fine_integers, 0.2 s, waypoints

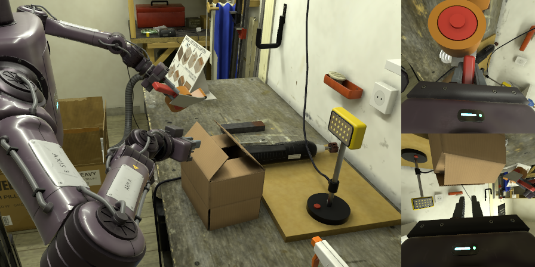R 449 -52 304, 77 53 -37, -56 83 2, 15. L 535 424 246, 65 -35 -67, 64 -22 74, 22. Base. Camera 191 -799 765, 31 82 -48, 94 -34 1
44939,-5176,30381,-5682,18840,4080,1500,53542,42375,24552,19564,13181,4889,2191,0,0,0

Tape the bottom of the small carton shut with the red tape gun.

44911,-5197,30388,-5680,18836,4084,1500,54067,41359,26992,16920,15404,3641,0,7,-2,0
